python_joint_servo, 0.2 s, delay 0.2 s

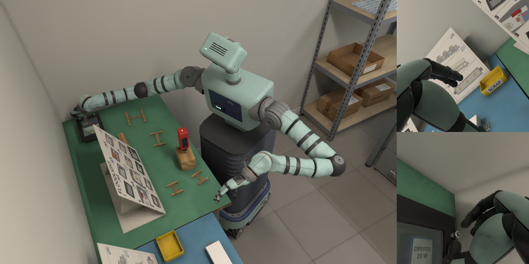R joints 44 60 -1 50 35 -85 63, 530 -719 50, -18 -26 -95, 50 -85 14, 13, tips 15 20 90, 15 55 91, 5 37 62. L joints 9 77 1 142 51 -60 68, 463 266 148, 43 -12 -89, -86 23 -45, 81, tips 13 10 103, 18 -89 104, 3 -89 105. Torso joints 185. Base. Camera 985 637 1165, -51 -48 -71, -66 75 -4
right.servo_j([0.768, 1.047, -0.015, 0.880, 0.614, -1.490, 1.106])
right.gripper.move(0.013)
right.move_thumb(0.015, 0.020, 0.090)
right.move_index(0.015, 0.055, 0.091)
right.move_middle(0.005, 0.037, 0.062)
left.servo_j([0.159, 1.343, 0.015, 2.471, 0.891, -1.040, 1.179])
left.gripper.move(0.081)
left.move_thumb(0.013, 0.010, 0.103)
left.move_index(0.018, -0.089, 0.104)
left.move_middle(0.003, -0.089, 0.105)
torso.move(0.185)
base.move(0.000, 0.000, 0.000)

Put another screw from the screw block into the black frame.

right.servo_j([0.668, 1.062, 0.087, 1.134, 0.721, -1.683, 1.136])
right.gripper.move(0.009)
right.move_thumb(0.015, 0.024, 0.090)
right.move_index(0.014, 0.054, 0.091)
left.servo_j([0.157, 1.344, 0.017, 2.473, 0.891, -1.040, 1.180])
base.move(0.000, 0.000, 0.001)
